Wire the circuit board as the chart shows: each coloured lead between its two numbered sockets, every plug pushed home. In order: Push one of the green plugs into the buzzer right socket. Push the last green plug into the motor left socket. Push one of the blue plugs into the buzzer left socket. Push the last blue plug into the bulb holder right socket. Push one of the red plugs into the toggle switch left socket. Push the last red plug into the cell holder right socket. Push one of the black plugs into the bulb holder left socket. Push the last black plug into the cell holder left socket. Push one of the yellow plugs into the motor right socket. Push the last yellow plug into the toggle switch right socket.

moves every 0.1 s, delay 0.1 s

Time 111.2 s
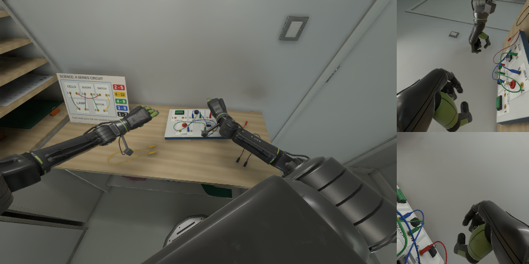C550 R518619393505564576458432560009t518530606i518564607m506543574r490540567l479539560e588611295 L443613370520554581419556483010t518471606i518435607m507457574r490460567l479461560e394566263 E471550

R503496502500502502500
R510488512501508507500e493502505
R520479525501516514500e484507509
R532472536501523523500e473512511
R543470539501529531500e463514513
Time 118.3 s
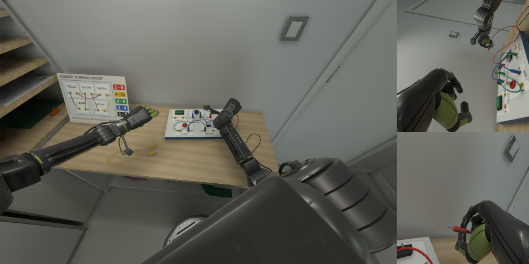C550 R540627405516572567543434562001t518535606i520556608m506545563r489543556l478542551e562625291 L443613370520554581419556483010t518471606i518435607m507457574r490460567l479461560e394566263 E471550

R462495502501470478500e531486511
R461496502501470478500e530482516
R461497503501471477500e526479521
R461498503502471477500e521476525
R461499503503472477500e516474527
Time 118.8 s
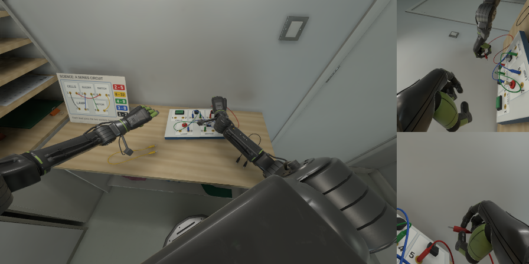C550 R519625407507567574476429566001t518535606i520556608m506545563r489543556l478542551e576615300 L443613370520554581419556483010t518471606i518435607m507457574r490460567l479461560e394566263 E471550

R462499503503473478500
R461499503504473477500
R460500503505473477500
R460501503505474477500
R461503503505475477500
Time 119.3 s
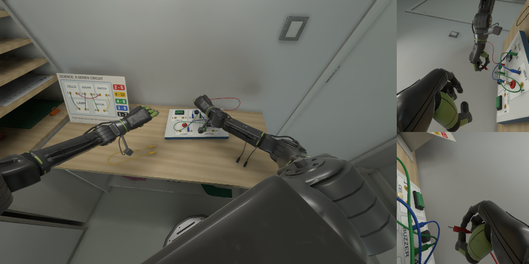C550 R496627408496560580422449535001t518535606i520556608m506545563r489543556l478542551e577600317 L442613370520554581419556483010t518471606i518435607m507457574r490460567l479461560e394566263 E471550

R461506503506475477500
R462509503507476477500
R467513503507479479500
R475517502506483482500
R484519501505487486500
